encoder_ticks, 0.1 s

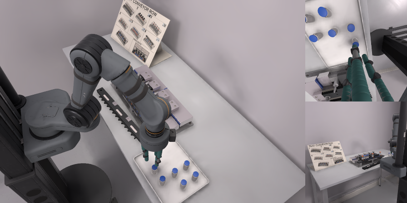R joints 28 16 12 125 -13 50 -6, 395 -269 916, 0 1 -100, -79 -62 0, 36. Torso joints 708. Base. Camera 209 -660 1746, 27 60 -75, 92 -40 1
2370,2236,2188,3470,1900,2620,1977,36,708,0,0,2048

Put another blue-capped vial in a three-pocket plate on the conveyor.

2382,2243,2225,3466,1910,2572,1976,36,708,0,0,2048
